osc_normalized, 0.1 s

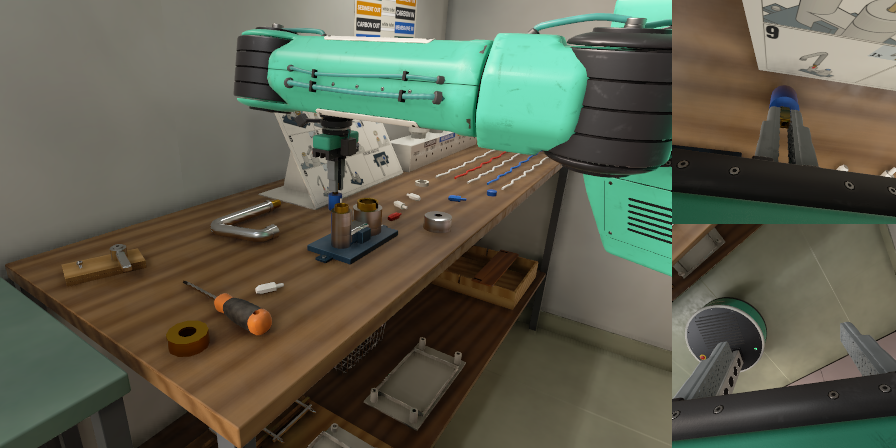R 442 -520 326, 0 0 -100, 0 -100 0, 110. L 696 189 59, 0 0 -100, 38 -92 1, 9. Base. Camera -168 676 351, 81 -46 -36, -49 -87 1

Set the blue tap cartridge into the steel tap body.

[0.000, 0.000, 0.000, 0.000, 0.000, 0.000, -1.00, 0.002, -0.003, 0.035, 0.000, 0.000, 0.000, 1.00, 0.000, 0.000, 0.000]
